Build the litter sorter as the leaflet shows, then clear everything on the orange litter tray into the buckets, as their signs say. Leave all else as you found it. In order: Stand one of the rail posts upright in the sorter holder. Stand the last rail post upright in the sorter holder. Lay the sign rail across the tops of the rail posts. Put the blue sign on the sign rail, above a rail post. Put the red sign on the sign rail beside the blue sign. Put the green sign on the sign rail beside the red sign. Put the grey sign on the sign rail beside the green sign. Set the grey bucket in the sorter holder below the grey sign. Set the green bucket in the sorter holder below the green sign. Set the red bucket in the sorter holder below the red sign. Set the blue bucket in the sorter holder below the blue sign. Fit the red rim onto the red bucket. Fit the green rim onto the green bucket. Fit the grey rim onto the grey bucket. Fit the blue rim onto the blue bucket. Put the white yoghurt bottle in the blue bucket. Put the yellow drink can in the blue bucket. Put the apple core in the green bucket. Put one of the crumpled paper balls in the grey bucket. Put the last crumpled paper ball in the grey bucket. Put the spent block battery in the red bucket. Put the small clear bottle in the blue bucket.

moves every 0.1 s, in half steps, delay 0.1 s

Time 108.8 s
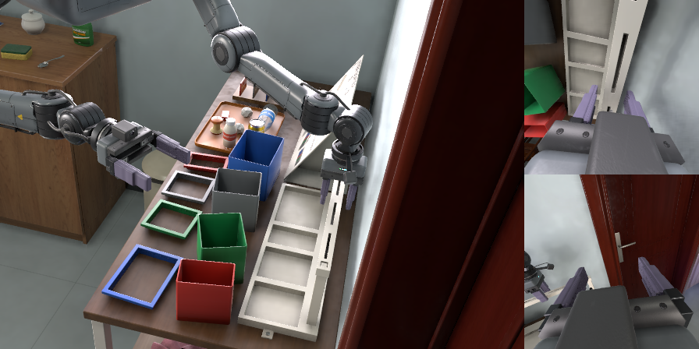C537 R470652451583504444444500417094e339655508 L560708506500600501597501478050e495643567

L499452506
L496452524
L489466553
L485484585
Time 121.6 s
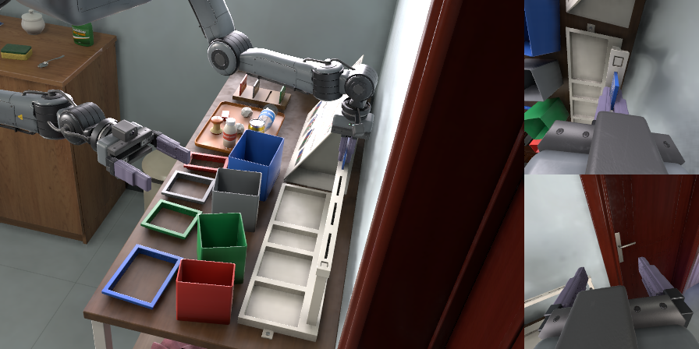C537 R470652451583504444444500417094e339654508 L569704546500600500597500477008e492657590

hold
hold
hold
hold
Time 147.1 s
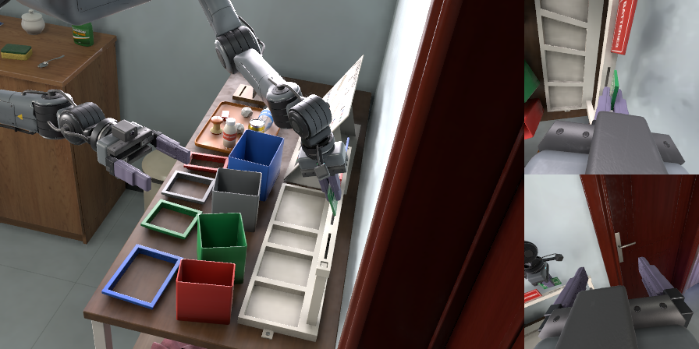C537 R470652451583504444444500417094e339654508 L555695493538592502590463479008e496647574

L500512500
hold
L500502500
hold
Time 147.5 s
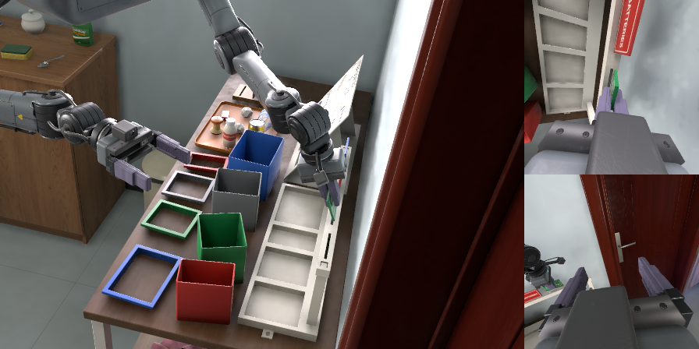C537 R470652451583504444444500417094e339654508 L555698493538592502590463479008e496647573

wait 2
L500506500
L501510502
L501512502e504502505
L500510500501500502500
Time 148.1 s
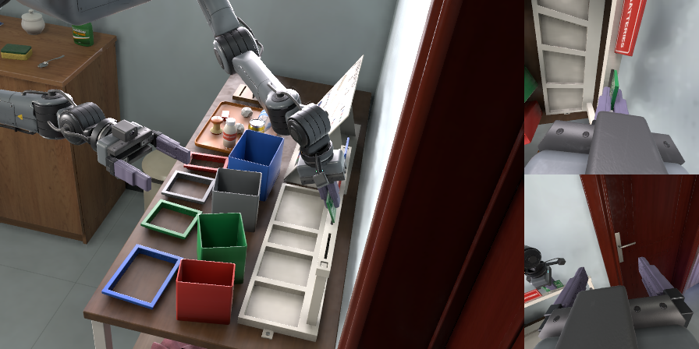C537 R470652451583504444444500417094e339654508 L555699493538592502590463479008e495647573

L501506502503500510500
L500502500504500520500
L503502497506500529500
L507502496510500534500
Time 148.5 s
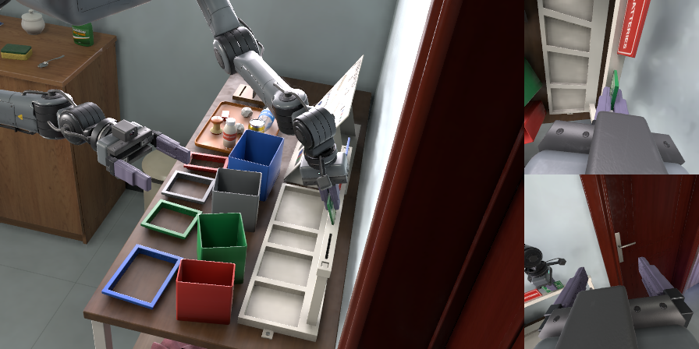C537 R470652451583504444444500417094e339655508 L556700493531595503593471478008e495646571

L508502494510500534500
L505502491507500533500
L499504493495500525500
L499508498483500511500
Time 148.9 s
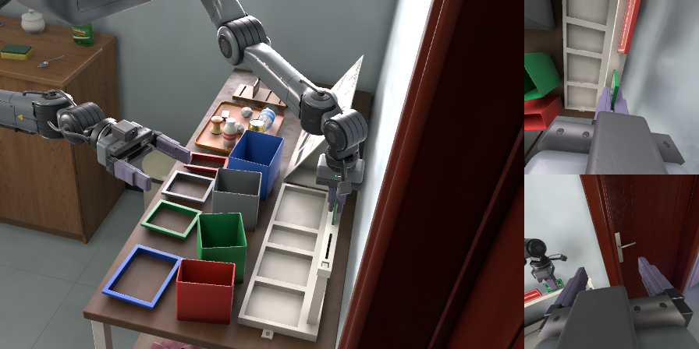C537 R470652451583504444444500417094e339655508 L557701492505599509597497477008e499631557

L500520510485500504500
L502520509
L504510502
hold
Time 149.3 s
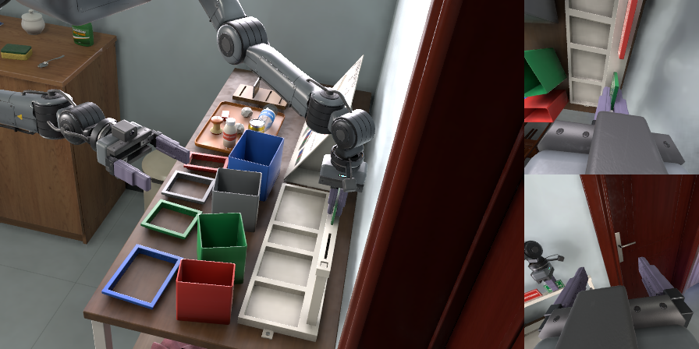C537 R470652451583504444444500417094e339655508 L557704492499600500597501477008e499634559

hold
L498506501
hold
hold
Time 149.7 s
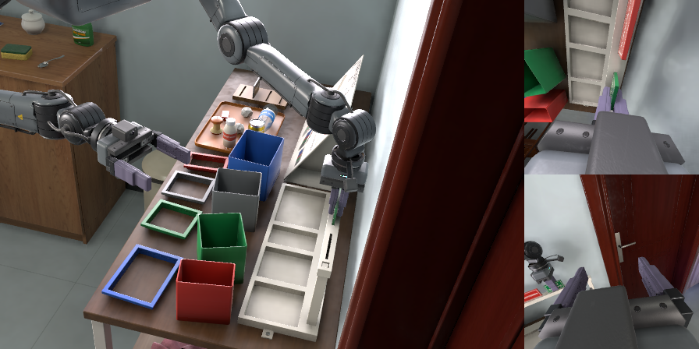C537 R470652451583504444444500417094e339655508 L557704492500600500597500477008e499634559

L497506503500500500517
hold
L498506501
hold
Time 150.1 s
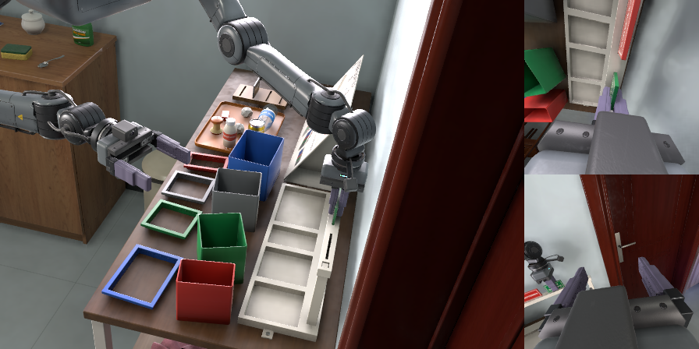C537 R470652451583504444444500417094e339655508 L557704492500600500597500477008e499635560

hold
hold
hold
L500490500
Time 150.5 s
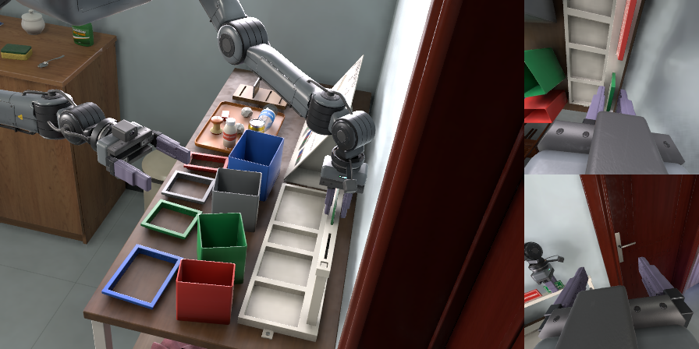C537 R470652451583504444444500417094e339655508 L557704492500600500597500477025e499635560

L500474500
L500448500
L500426500
L497428513
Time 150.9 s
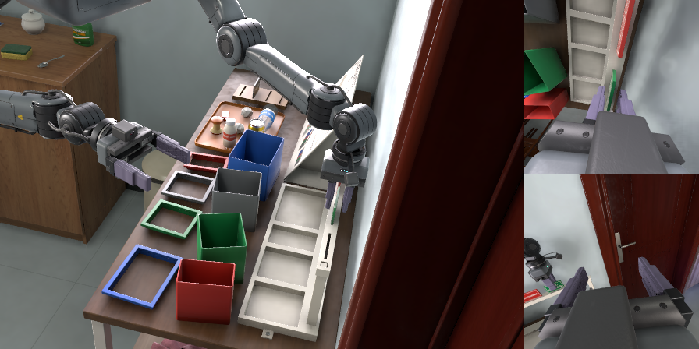C537 R470652451583504444444500417094e339655508 L557698492500600500597500477025e498636560

L494442531
L486470564
L479496593
L475520614
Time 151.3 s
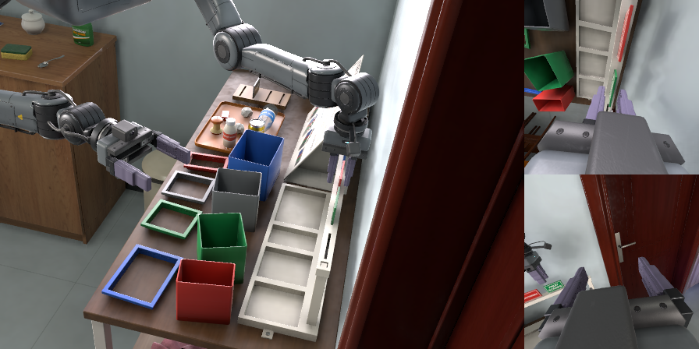C537 R470652451583504444444500417094e339655508 L556685499500600500597500477025e495643566

L475532620
L473540621e442558574
L473544621
L474544623
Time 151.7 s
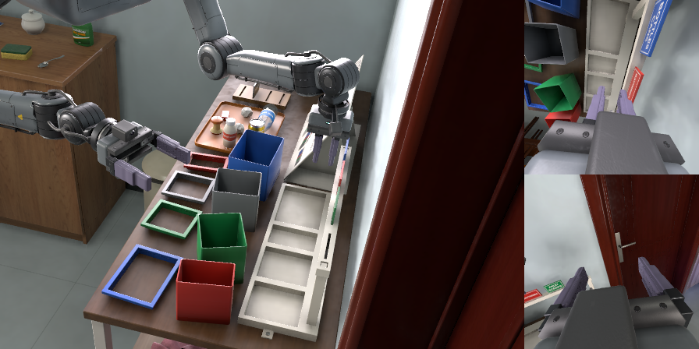C537 R470652451583504444444500417094e339654508 L550691525500600500597500477025e484658583

L476540621
L477534623
L477530623501502502503
L479526624
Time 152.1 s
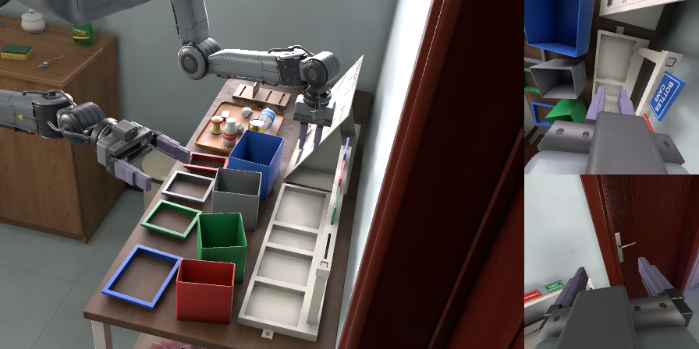C537 R470652451583504444444500417094e339654508 L545699552500600500597500477025e470666598

L480524623
L480520623e441506526
L481516625e445502515
L483514626502500499500e454500510
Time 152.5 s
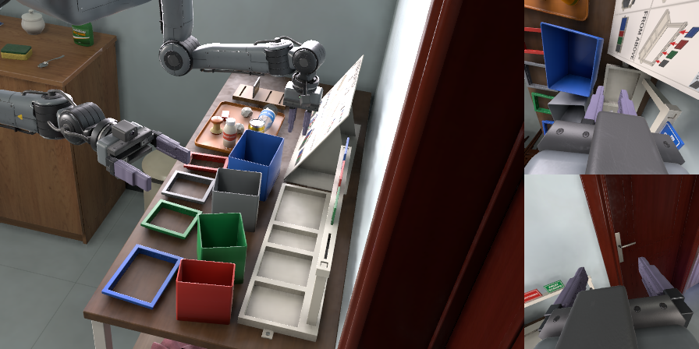C537 R470652451583504444444500417094e339654508 L540704579499600500597500476028e456668606

L484510625
L484508625
L484508625
L483510626
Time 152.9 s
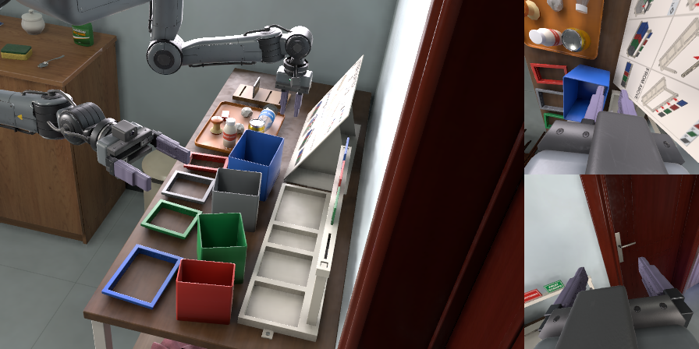C537 R470652451583504444444500417094e339654508 L536707607500600500597500476028e447668607

L483512626500502500500
L484514625
L483516623
L480518623
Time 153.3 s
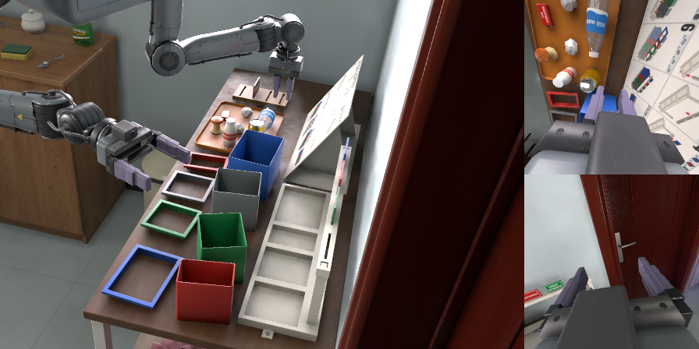C537 R470652451583504444444500417094e339654508 L532709636500600499597500475028e448668604

L480522623
L480524623
L479526622
L478530620
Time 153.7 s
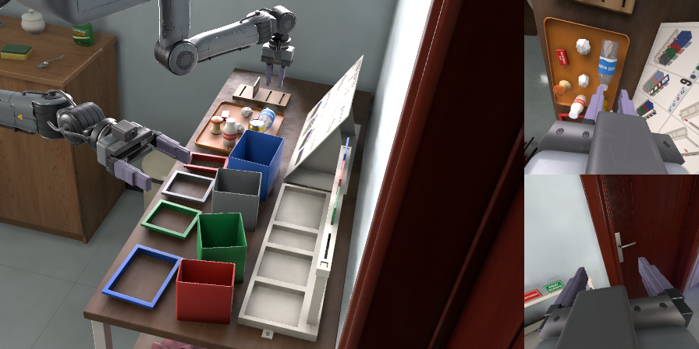C537 R470652451583504444444500417094e339654508 L527714663500600499597500475028e456668608

L476534621
L476534621
L476536619
L479536609
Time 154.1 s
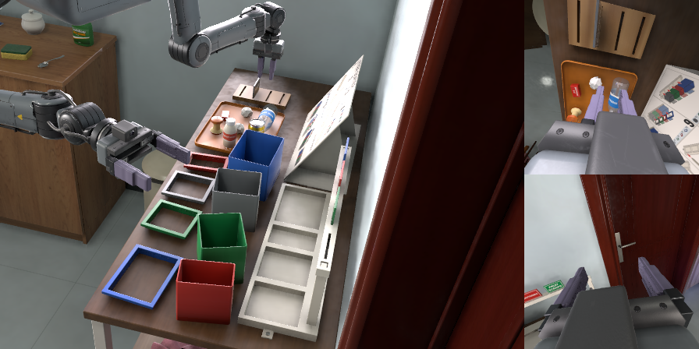C537 R470652451583504444444500417094e339654508 L521721690500600499597500475028e464667620

L481536599500502500500
L487534576
L493528548
L497522521
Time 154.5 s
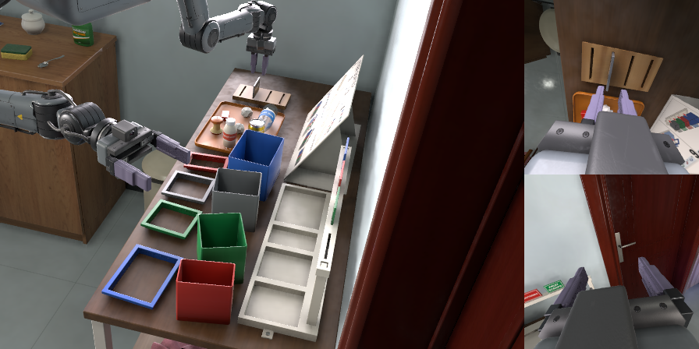C537 R470652451583504444444500417094e339654508 L516729712500600499597500474028e468663636

L501516507
L503512500
hold
hold
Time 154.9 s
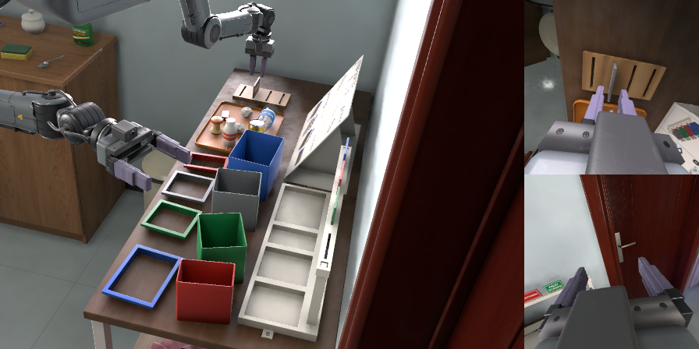C537 R470652451583504444444500417094e339654508 L516733715500600499597500474028e469662639

hold
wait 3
L502502499
hold
hold
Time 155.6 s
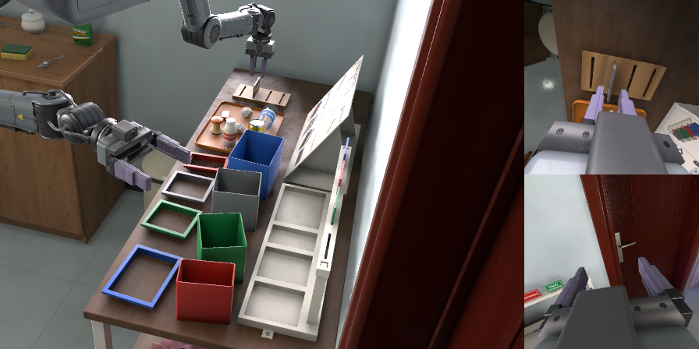C537 R470652451583504444444500417094e339654508 L516733714500600499597500474028e469662639

hold
L498508501
L498518501
L498536501
L500550500
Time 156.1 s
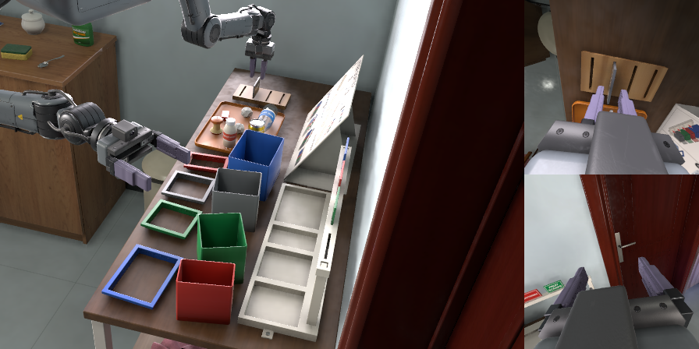C537 R470652451583504444444500417094e339654508 L516735714500600499597500474028e469662639

L498554501
L498550501e499490521
L500538500
L500524500
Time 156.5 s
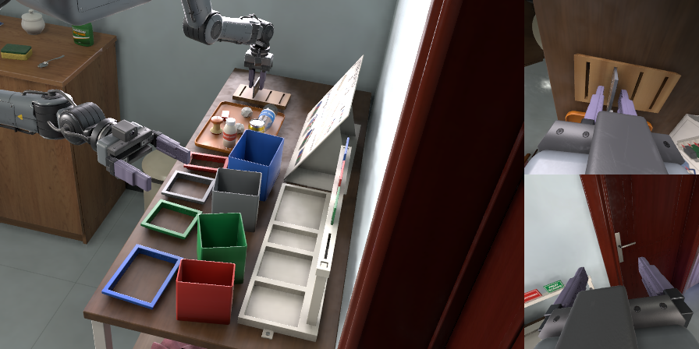C537 R470652451583504444444500417094e339654508 L515746714500600499597500474028e470660644

hold
L500502500
L501500502503500500471
hold
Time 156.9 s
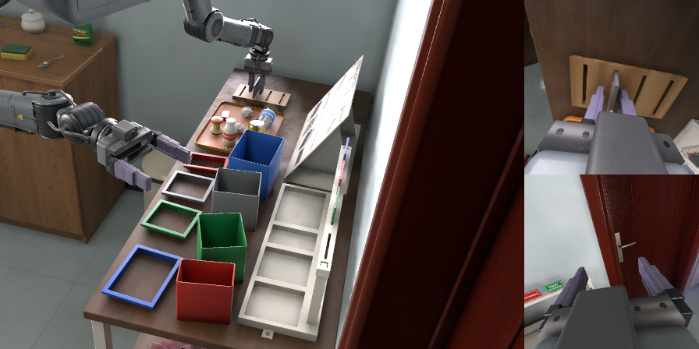C537 R470652451583504444444500417094e339654508 L515750714500600499597500474028e470659645

L500500500500500500500
hold
hold
hold
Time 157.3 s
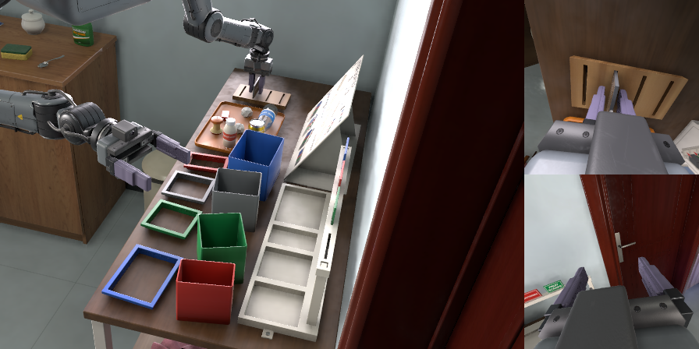C537 R470652451583504444444500417094e339654508 L515750715500600500597500474018e470659645

hold
hold
L500498500
L500488500
L500476500
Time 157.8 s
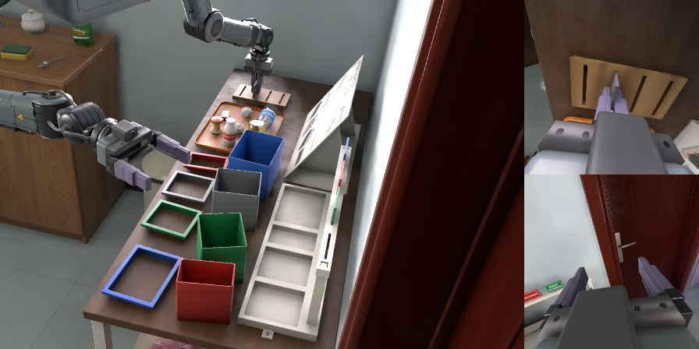C537 R470652451583504444444500417094e339654508 L515749715500600500597500474008e470659645

L500470500
L500474500
L500484500
hold
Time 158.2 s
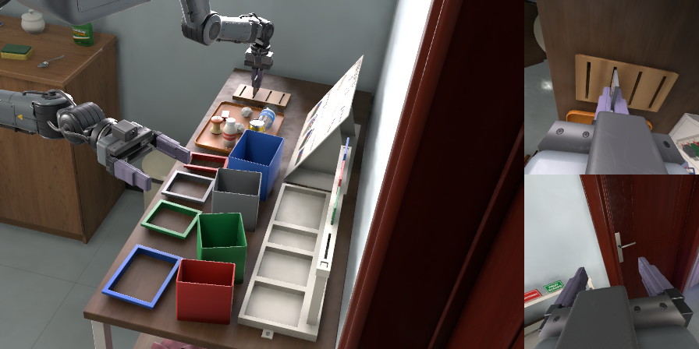C537 R470652451583504444444500417094e339654508 L515744715500600500597500474008e469661643

hold
hold
L502488493
L507476481499500498500
L517466455499502496500
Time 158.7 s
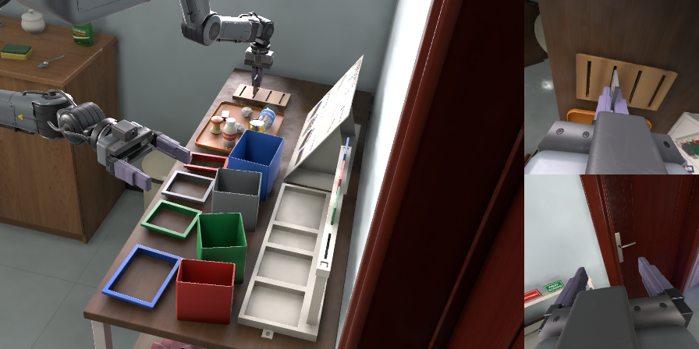C537 R470652451583504444444500417094e339654508 L516742714500600500597500474008e468661642

L528458430501502494500
L536458405501502494500
L541460393499500493500
L546464386499500493500
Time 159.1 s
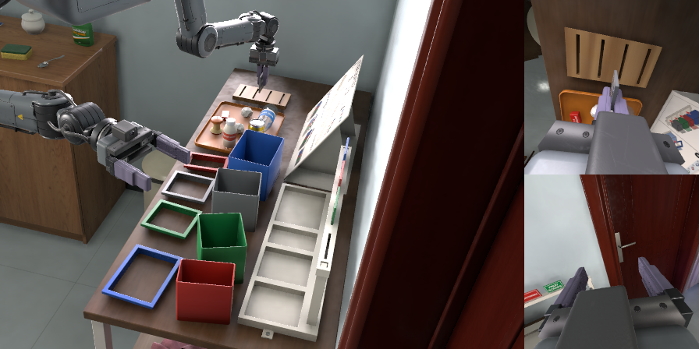C537 R470652451583504444444500417094e339654509 L521733700504600501596497473008e466666627

L549470384498502494500
L551476383498502494500
L551480383499502493500
L548482382499502493500
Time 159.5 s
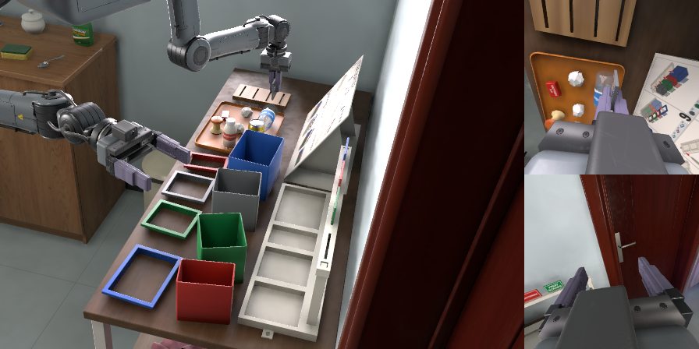C537 R470652451583504444444500417094e339654509 L532726674509600500596492473008e462668611

L548482382499502493500
L546482384499502493500
L543482383498502491500
L541480380498502491500
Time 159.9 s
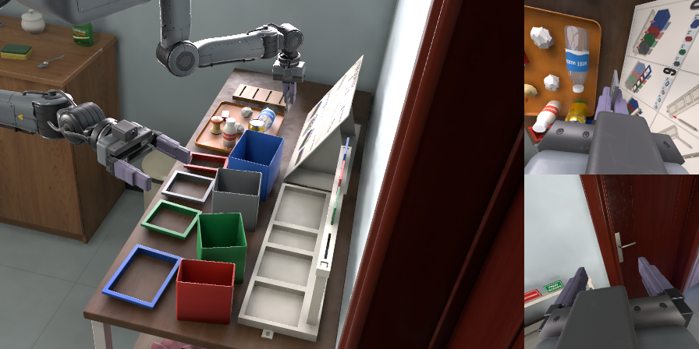C537 R470652451583504444444500417094e339654509 L542722648514599500595487471008e455668605

L537478381499502493500
L531480394499502493500
L527484407
L520488434499500496500
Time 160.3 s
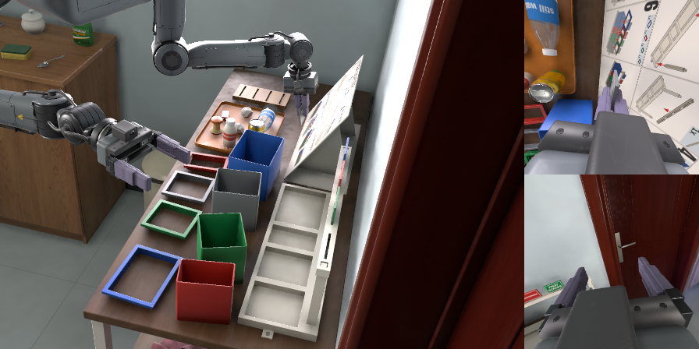C537 R470652451583504444444500417094e339654508 L550718623520598500594481470008e450668607

L512494461
L503498485
L501500494
hold
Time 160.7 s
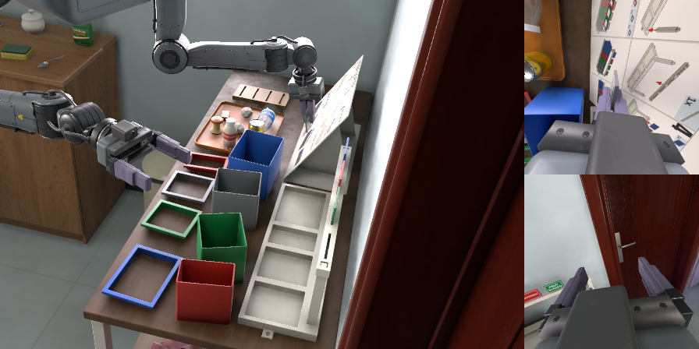C537 R470652451583504444444500417094e339654508 L553716612522598499593479470008e451668609

hold
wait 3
L500500503
hold
hold
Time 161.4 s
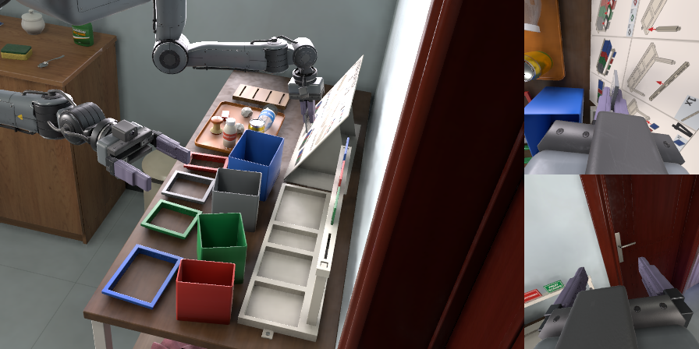C537 R470652451583504444444500417094e339654508 L553716612522598499593479470008e451668609

hold
R500496500 L500496500
R500484500e500484500 L500484500e497484497
R500468500e500466500 L500468500e499466496
R500456500e500458500 L502456499e500458497
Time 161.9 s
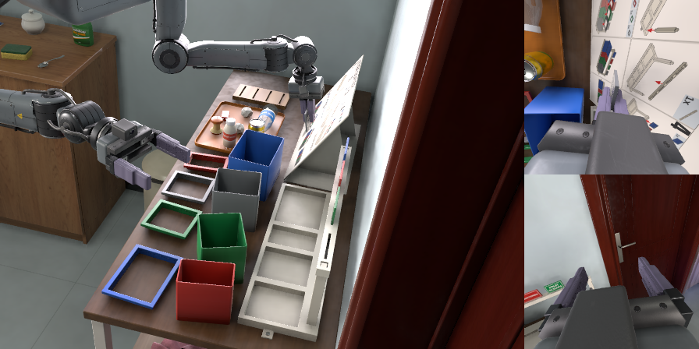C537 R470650451583504444444500417094e339653508 L553715613522598499593479470008e451667609

R500450500e502460499 L502448499e500460500
R500450500e502460499 L500450503e500460500
R500456500e500460500 L500456503e499460496
R500464500e500460500 L499464498e498460494
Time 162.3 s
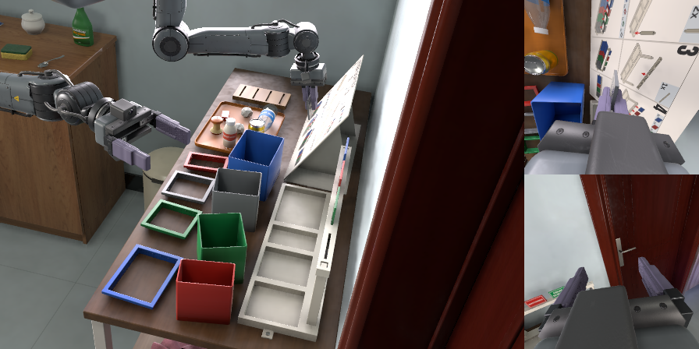C537 R470640451583504444444500417094e339644508 L553704613522598499593479470008e451658609

R500462500e500460500 L500462497e499460498
R500460500e500460500 L500462500e500460500
R500468500e500460500 L501468502e499460498
R500484500e500470503 L500484500e497470497
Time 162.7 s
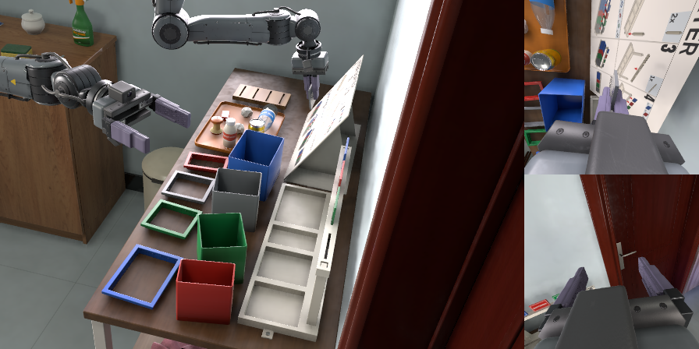C537 R470631451583504444444500417094e339635508 L553695612522598499593479470008e451649609

hold
hold
hold
hold
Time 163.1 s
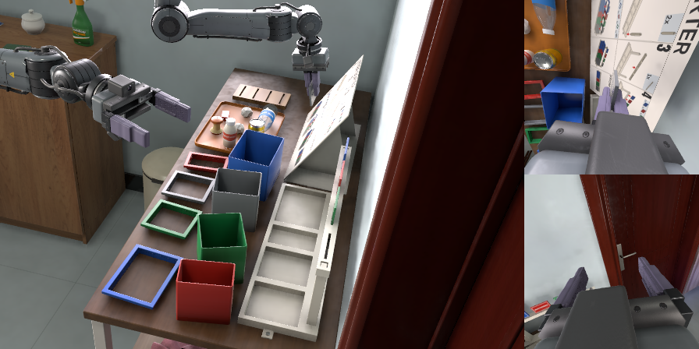C537 R470629451583504444444500417094e339631509 L553693613522598499593479470008e451645609

hold
B501497501
B503489503
B506477505
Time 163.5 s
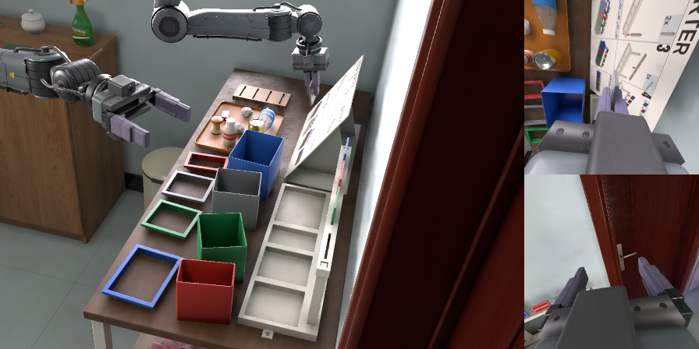C537 R470629451583504444444500417094e339631508 L553693612522598499593479470008e451645608

B508467508
B510458510
B511450512
B513444513
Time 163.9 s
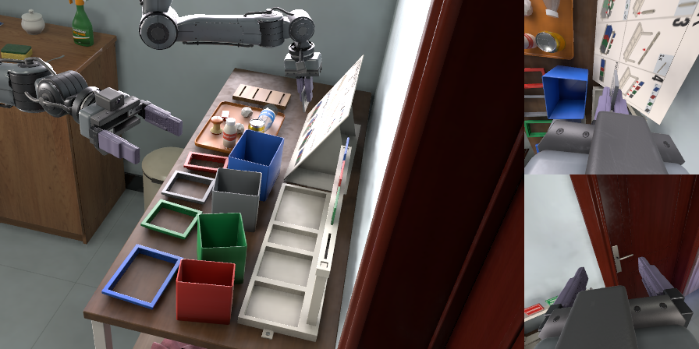C537 R467629440584504446446500416094e335631494 L547693603522598499594479472008e445645596

B514440514
B515437515
B515437516
B515437515
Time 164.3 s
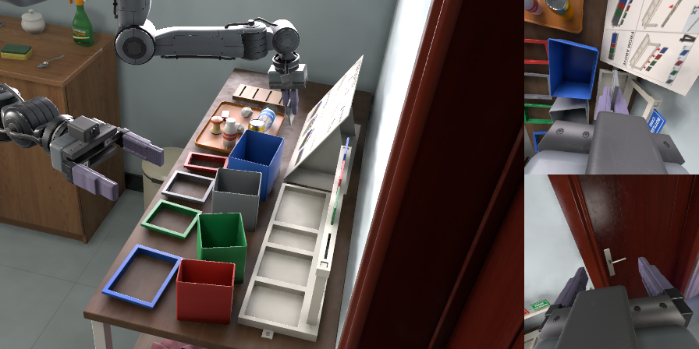C537 R463629414587504450450500413094e329631465 L534693580522598500595479477008e434645572

B514440514
B513445513
B512452512
B510460510
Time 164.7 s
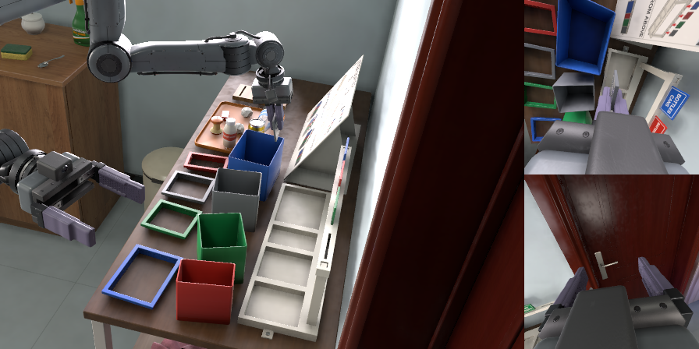C537 R460629391589504454454500411094e324631436 L524693561522598501596479481008e424645548

B507468508
B505478505
B503488503
hold
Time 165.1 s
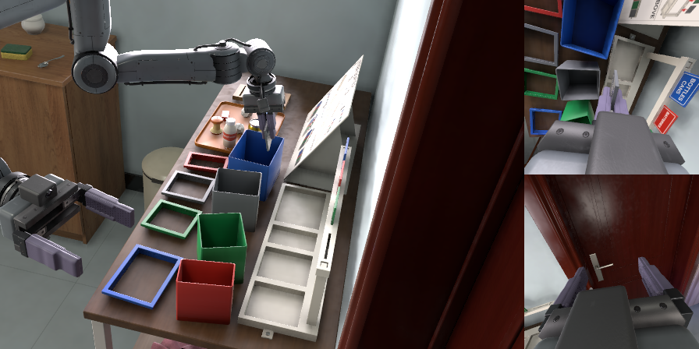C537 R459629380590504456456500410094e322631419 L520693551522598502596479483008e419645534

hold
hold
hold
hold
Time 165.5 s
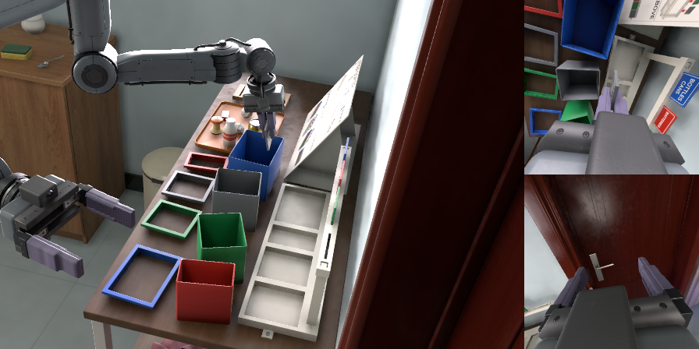C537 R459629380590504456456500410094e322631418 L520693551522598502596479483008e419645533

hold
hold
L505498488
L513496471
L523500447500500497500
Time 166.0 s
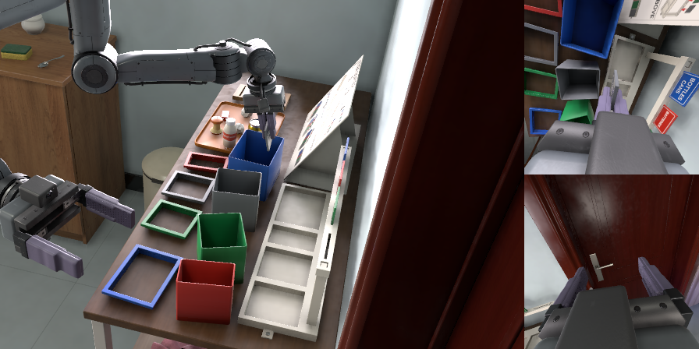C537 R459629380590504456456500410094e322631418 L520693550522598502596479483008e419645533

L533506423501502494500
L542512400499502493500
L546512386499502493500
L544504380499502493500
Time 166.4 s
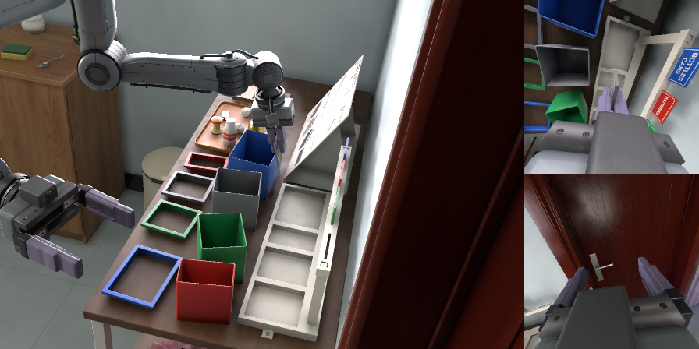C537 R459629380590504456456500410094e322631418 L527695534525597502596476483008e424645537

L538492380499502493500
L532478379499502493500
L528464380501504492500
L529454388501502492500
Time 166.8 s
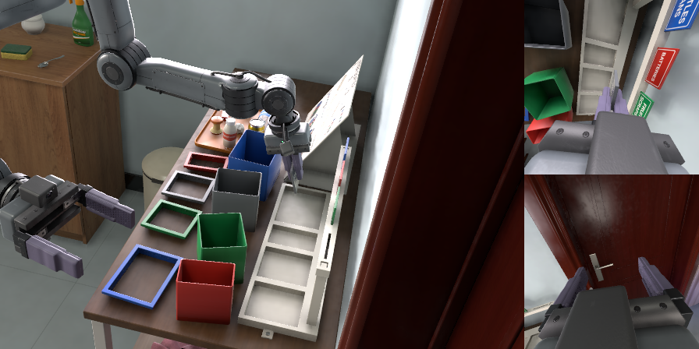C537 R459629380590504456456500410094e322631418 L536693507530595502594471481008e436644538

L530446392499502493500
L532444395498502494500
L533450402499502496500
L528480417499502496500
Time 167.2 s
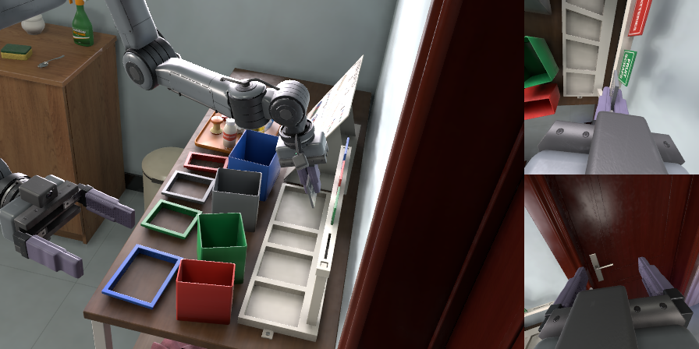C537 R459629380590504456456500410094e322631418 L542682483535594502592466480008e451640533

L523516434499502496500
L514554454500502497500
L510574471e496496470
L504570486
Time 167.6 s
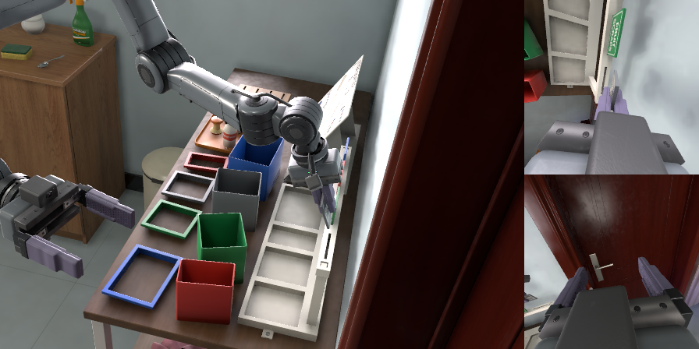C537 R459629380590504456456500410094e322631418 L548684468538593502591464479008e458636522

L500552497
L497532500499500498500
L498518501
L500510500
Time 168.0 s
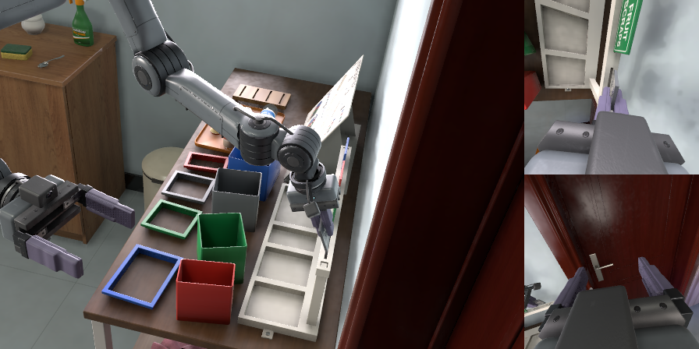C537 R459629380590504456456500410094e322631418 L548696466538592501590463479008e457636519

L500504500
L500502500
hold
hold
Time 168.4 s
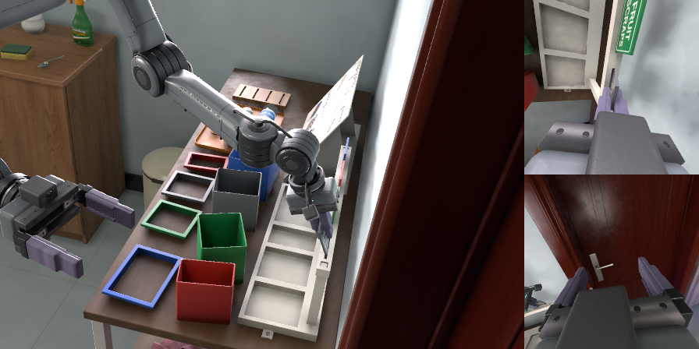C537 R459629380590504456456500410094e322631418 L548698466538592501590463479008e456636519

hold
L503504500
L503508500
L500510500
L500510500501500502500
